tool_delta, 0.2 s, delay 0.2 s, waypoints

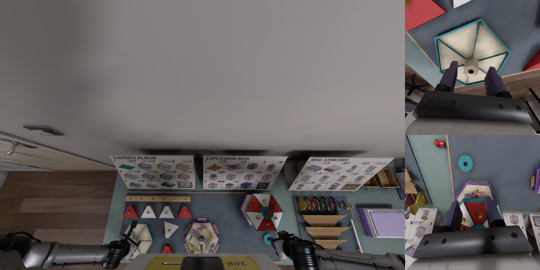R 337 781 -194, 0 100 0, -97 0 -25, 48. L -361 915 -233, 0 100 0, 87 0 -50, 56. Base. Head 0 69. Camera 995, 0 93 36, 100 0 0

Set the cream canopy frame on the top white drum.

R500500500500500501500 L490500510500500500500 B500500500 E497500
